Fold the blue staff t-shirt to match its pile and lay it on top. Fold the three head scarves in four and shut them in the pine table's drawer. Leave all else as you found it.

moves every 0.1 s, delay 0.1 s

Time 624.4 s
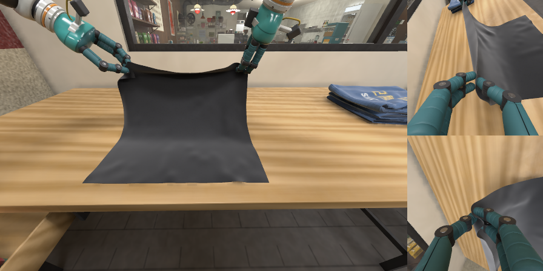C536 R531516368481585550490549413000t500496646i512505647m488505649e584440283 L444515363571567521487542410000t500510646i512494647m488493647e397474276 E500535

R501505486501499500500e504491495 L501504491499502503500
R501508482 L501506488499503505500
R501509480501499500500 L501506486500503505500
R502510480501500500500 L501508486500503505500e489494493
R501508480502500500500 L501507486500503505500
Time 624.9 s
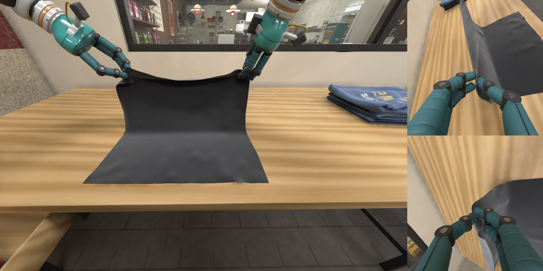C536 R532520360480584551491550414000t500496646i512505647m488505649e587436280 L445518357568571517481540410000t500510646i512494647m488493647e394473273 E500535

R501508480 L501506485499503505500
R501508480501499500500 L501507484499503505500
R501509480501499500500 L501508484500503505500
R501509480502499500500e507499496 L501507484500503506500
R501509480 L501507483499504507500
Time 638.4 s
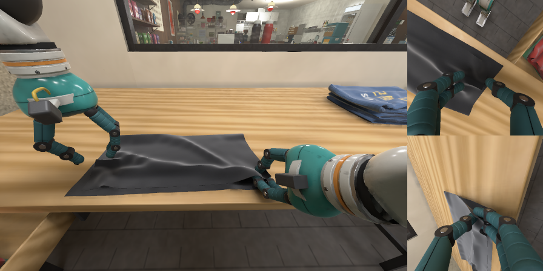C536 R531557301481569570502571430000t500496646i512505647m488505649e599471280 L447546302500600500412500452037t500528646i512473647m488473647e386462267 E500535

hold
hold
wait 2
R500499500t500507496i500496498m500493496
R500498500t500495498i500504499m500503497
R500497500499500500500t500487499i500511500m500510498
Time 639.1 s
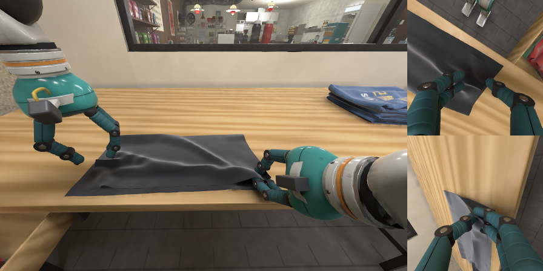C536 R531557300481569570502571430000t500496646i512505647m488506648e599472280 L447546302500600500412500452037t500528646i512473647m488473647e386462267 E500535

Rt500486500i500512500m500512499
R499499500t500489500i500510500
Rt500495500i500504500m500505500
Rt500499500
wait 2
R502500498500499500500
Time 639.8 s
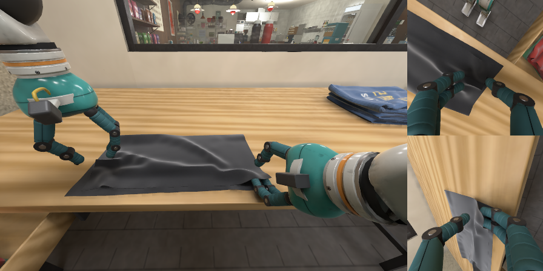C536 R531556300481570569502571429018t500482645i512517646m488517646e599471280 L447546302500600500412500452037t500528646i512473647m488473647e386462267 E500535

R503499495499498500500
R505499491499497501500
R507498488498497502500
R509498487497497503500
R509497487497496503500
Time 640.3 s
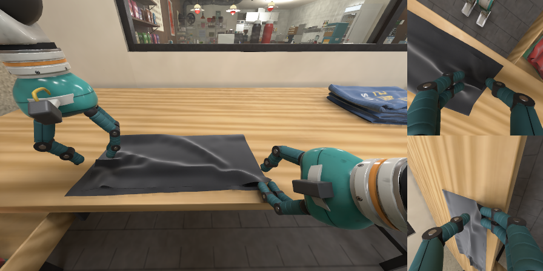C536 R534555295475571566503569427018t500482645i512517646m488517646e605469277 L447546302500600500412500452037t500528646i512473647m488473647e386462267 E500535

R509497487496495503500
R508495489495496503500
R508491495493499504500e514477488
R508488499490501504500
R505486501490502504500
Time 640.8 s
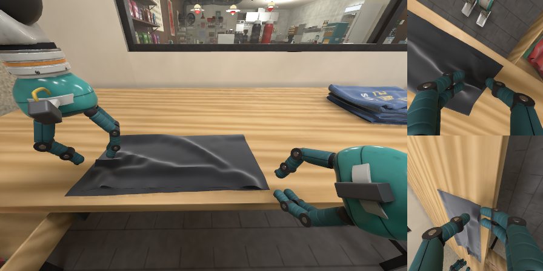C536 R539551290468576556502560420018t500482645i512517646m488517646e614459270 L447546302500600500413500452037t500528646i512473647m488473647e386462267 E500535

R504485503491502504500
R503485504492502503500
R502485504493502502500
R501488504495501502500
R500493503498501501500
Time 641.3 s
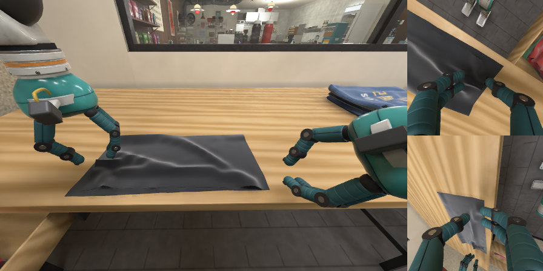C536 R540544292465581547497549413018t500482645i512517646m488517646e616448265 L447546302500600500413500452037t500528646i512473647m488473647e386462267 E500535

R500497501499501500500
hold
hold
hold
B502501505
B509503518
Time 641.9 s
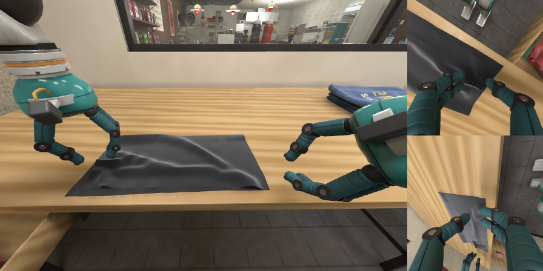C536 R540543292465582546496547412018t500482645i512517646m488517646e616445264 L447546302500600500412500452037t500528646i512473647m488473647e386462267 E500535

B518507536
R499501503 B524510550
B527511556
B526510554
B521508544
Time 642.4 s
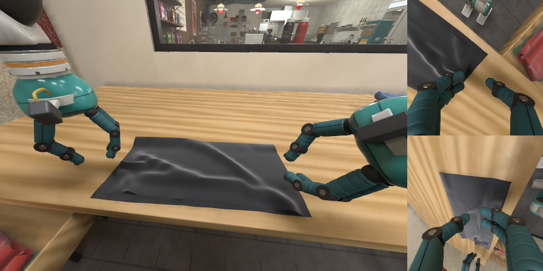C536 R540543292465582546496547412018t500482645i512517646m488517646e616445264 L447546302500600500413500452037t500528646i512473647m488473647e386462266 E500535

B513505529
hold
hold
hold
hold
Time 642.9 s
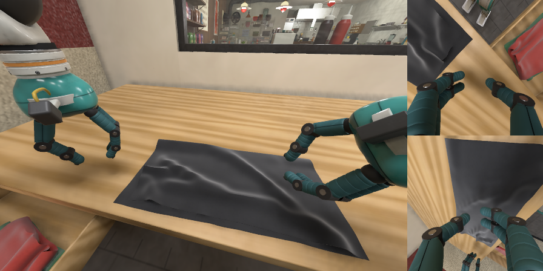C536 R540543292466582546496547412018t500482645i512517646m488517646e616445264 L447546302500600500412500452037t500528646i512473647m488473647e386462267 E500535

hold
hold
hold
hold
hold
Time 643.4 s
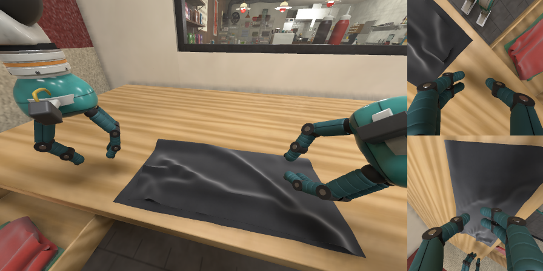C536 R540543292465582546496547412018t500482645i512517646m488517646e616445265 L447546302500600500412500452037t500528646i512473647m488473647e386462267 E500535

hold
E498503
E491517
E482535
E479542
E484532
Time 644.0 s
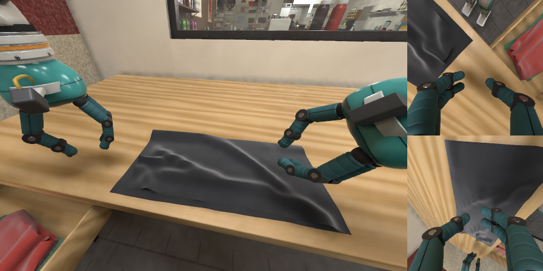C541 R537541295463582544500547412018t500482645i512517646m488517646e614443270 L443544300500600500415500448037t500528646i512473647m488473647e384460262 E497540

hold
hold
hold
hold
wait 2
R500500502499502500500t500495500i500505500m500504500 L501500500500501500500t500504500i500496500m500496500
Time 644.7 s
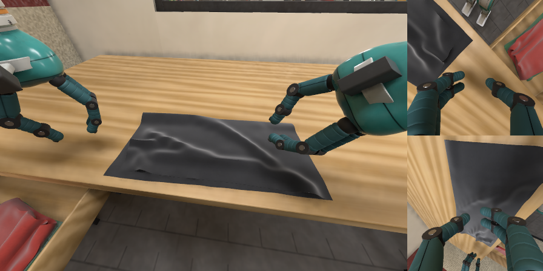C546 R534539297462582542503547412018t500482645i512517646m488517646e613442276 L440542299500600500417500444037t500528646i512473647m488473647e383459258 E495545

R499500505497505500500t500487500i500513500m500513500 L501499500500502500500t500509500i500491500m500491500
R498500509494509500500t500482500i500518500m500518500 L503498500500503500500t500509500
R497500512492513501500 L504498499500504500500
R496499513491514501500t500492500 L506499498500505500500
R497500513491514500500 L507499498500505500500
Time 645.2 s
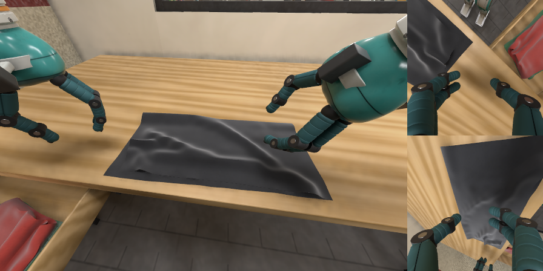C546 R533540301467586540488538408052t500465645i512534647m488534647e609439278 L442542298500600500414500449055t500537646i512465647m488465647e384458259 E495545

R497500513492514500500 L509498499500505500500
R496500512492514500500 L510498498500505500500
R495500512491514500500 L511499497500505500500
R495500511491514501500 L512500497500505500500
R495499511492514501500 L513499498500505500500
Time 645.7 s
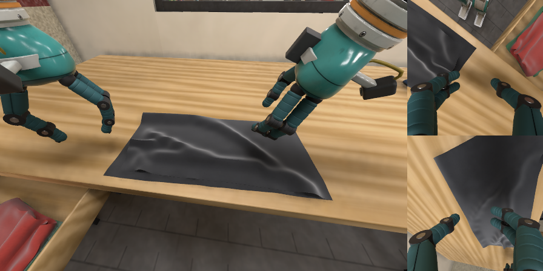C546 R531540308476592532463523410055t500463645i512536647m488536646e600435282 L447541297500600500410500457055t500537646i512465647m488464647e386459261 E495545

R495500511491514500500 L515499498500505500500
R494500510491514500500 L516499497500505500500
R494500510492514500500 L515500497500504499500
R494499510492514501500e486495504 L516500497500504499500
R493499509491514501500e487498505 L518500496500505500500
